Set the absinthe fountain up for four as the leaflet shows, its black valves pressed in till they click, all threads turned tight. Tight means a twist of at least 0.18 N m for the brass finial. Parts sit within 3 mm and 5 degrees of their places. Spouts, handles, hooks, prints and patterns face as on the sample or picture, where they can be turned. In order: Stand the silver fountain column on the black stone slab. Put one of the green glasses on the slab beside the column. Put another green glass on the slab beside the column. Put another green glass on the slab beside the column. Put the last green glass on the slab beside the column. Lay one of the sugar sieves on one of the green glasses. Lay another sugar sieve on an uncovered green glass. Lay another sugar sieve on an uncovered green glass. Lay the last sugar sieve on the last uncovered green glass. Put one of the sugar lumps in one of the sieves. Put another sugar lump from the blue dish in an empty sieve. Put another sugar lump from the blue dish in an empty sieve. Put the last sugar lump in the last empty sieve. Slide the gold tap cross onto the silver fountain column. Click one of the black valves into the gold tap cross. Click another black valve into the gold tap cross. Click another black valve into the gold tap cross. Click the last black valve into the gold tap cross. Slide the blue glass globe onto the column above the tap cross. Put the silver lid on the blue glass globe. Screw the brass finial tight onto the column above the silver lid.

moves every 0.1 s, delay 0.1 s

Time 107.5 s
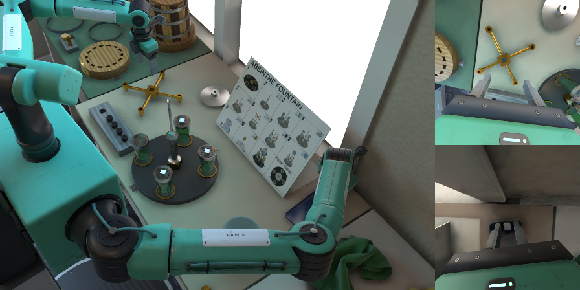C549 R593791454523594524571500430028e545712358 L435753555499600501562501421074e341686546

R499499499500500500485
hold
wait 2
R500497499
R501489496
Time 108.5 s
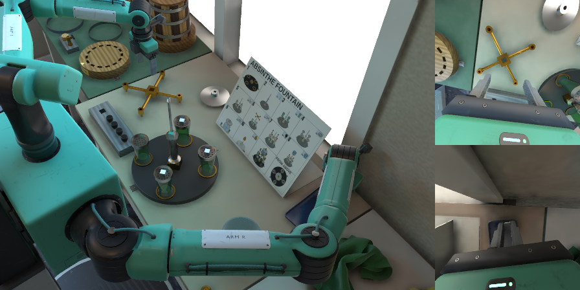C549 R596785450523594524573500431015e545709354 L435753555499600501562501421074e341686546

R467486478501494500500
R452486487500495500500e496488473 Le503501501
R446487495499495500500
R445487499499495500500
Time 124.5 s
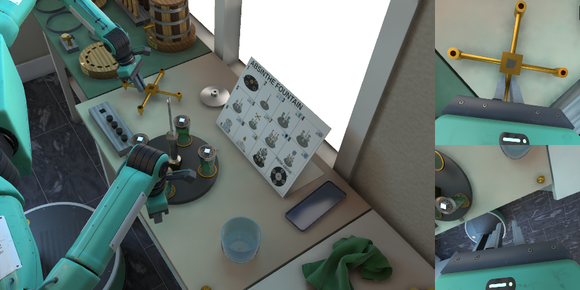C549 R459744397499600500534500406021e415704316 L425786561532594491471500404011e337698618

L508453472e516477494
L509454468500499499500e522477491
L509455466e523476490
L510455466499499499500
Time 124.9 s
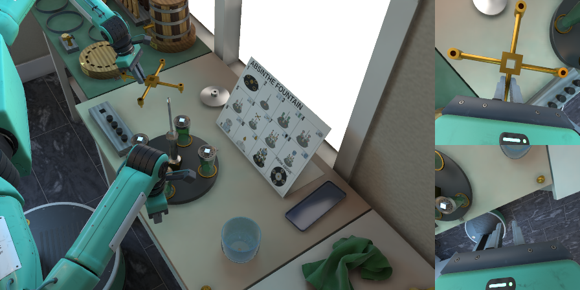C549 R459744397499600500534500406021e415704316 L429766551533594492473501404011e343689615

L510456465
L510457465500499499500
L510457464e526472481
L509457464e525471478
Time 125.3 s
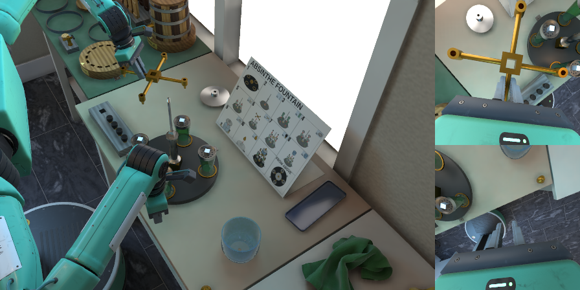C549 R459744397499600500534500406021e415704316 L433747535533594492475501403011e354678609

L509457464499499499500e524473476
L510459464e524475475
L510460463e524476472
L510461462500500499500e523475470
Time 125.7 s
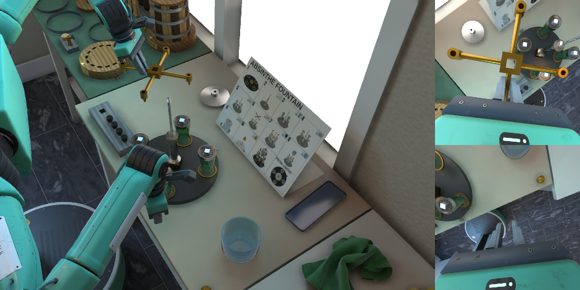C549 R459744397499600500534500406021e415704316 L438729519533594493476501403011e365666599

L511462460500499499500e523476468
L511464458e523478466
L512470456499499499500e523481463
L513475454e524483461
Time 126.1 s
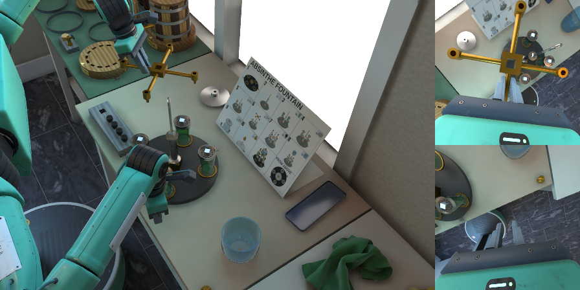C549 R459745397499600500534500406021e415704316 L444713501533594494477501403011e375655585

L513485454e525488460
L512495456500499499500
L509503466
L505506478
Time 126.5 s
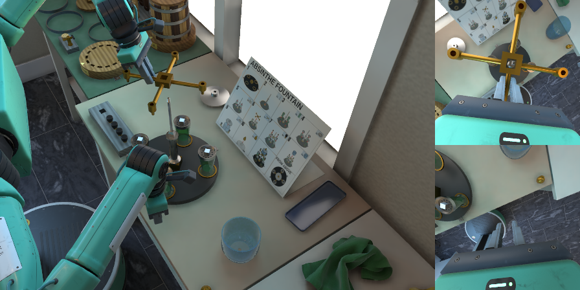C549 R459745397499600500534500406021e415704316 L450708481533594494479501402011e386649567

L501503491
L499500499
hold
L498498501
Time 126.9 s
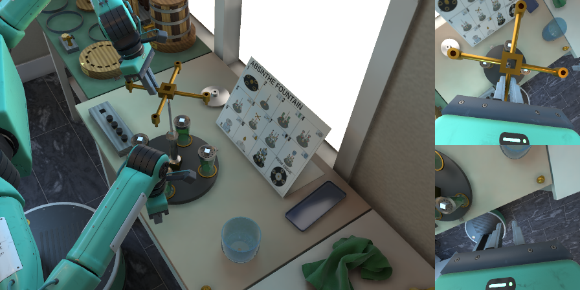C549 R459745397499600500534500406021e415704316 L452710475533594494479501402011e390649562

hold
hold
hold
L498498502
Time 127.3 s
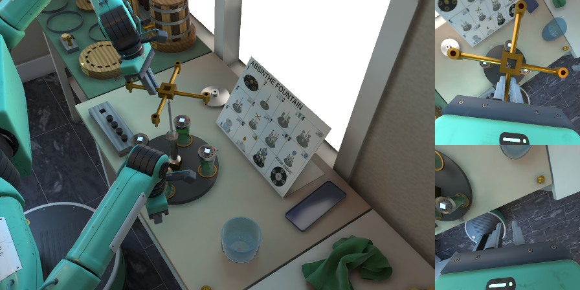C549 R459745397499600500534500406021e415704316 L452710475533594494479501402011e390649562

L498498502500500498500
hold
hold
hold
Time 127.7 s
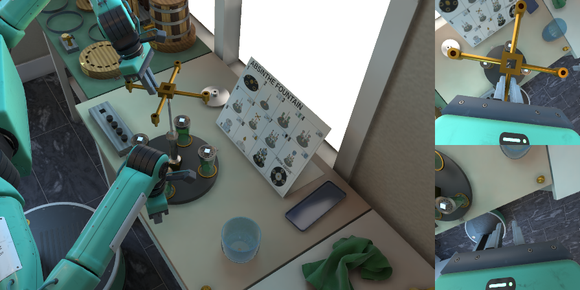C549 R459744397499600500534500406021e415704316 L452710475534594494479502402011e390649562

L498507500499501500500
L498517500e505507500
L499525501e507508499
L499531501e509511499
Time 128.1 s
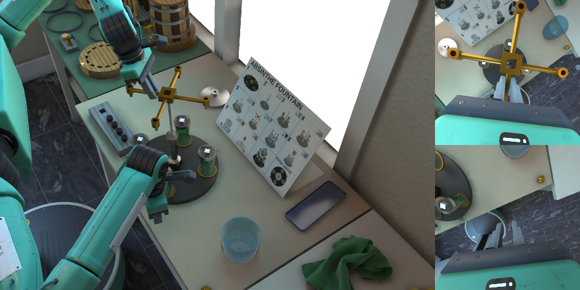C549 R459745397499600500534500406021e415704316 L452715475534594493478501402011e391651563

L499534501e510513499
L498534501e510514498
L498534501e511514497
L498534500500500499500e511514497
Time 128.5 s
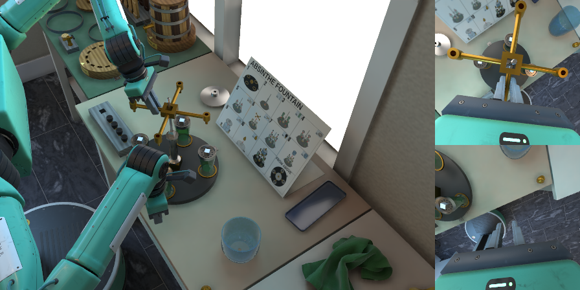C549 R459745397499600500534500406021e415704316 L452731475533594493478501402011e395656562

L498532501e511515496
L499527501e509513497
L499520501e507510497
L498514501
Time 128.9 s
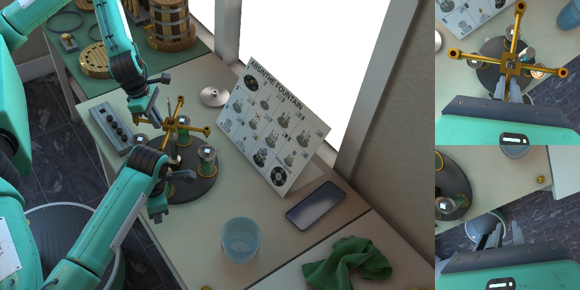C549 R459745397499600500534500406021e415704316 L452745475534594493478501403011e399662561

L498511500
L498510500
L499508501
L499507501
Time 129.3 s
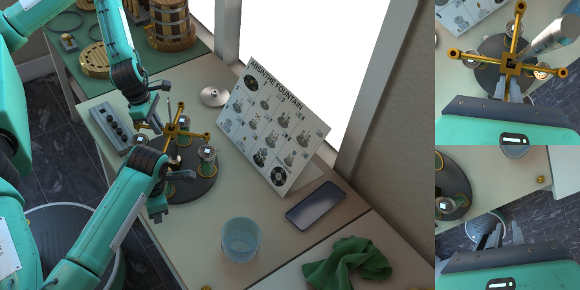C549 R459745397499600500534500406021e415704316 L452751475534594493478501403011e401664561

L498503501
hold
L499498500
L499498500
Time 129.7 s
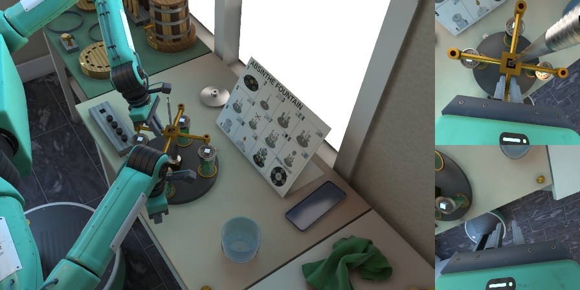C549 R459745397499600500534500406021e415704316 L452753475534594493478501403011e402666561

hold
hold
R499499501500500500519 L499499501500500500525
hold
hold
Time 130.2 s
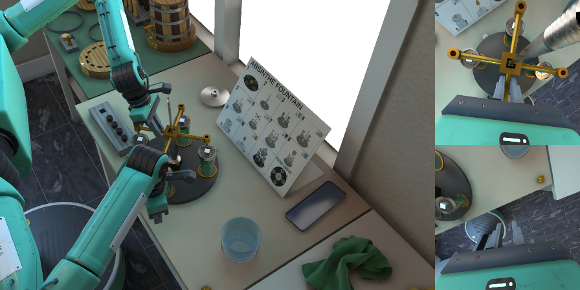C549 R459745397499600500534500406029e415704316 L452753475534594493478501403023e402666561

hold
R496499505500501500500 L498496500
R491500513500502500500 L498490500
R486502524500504500500 L499483501500499500500
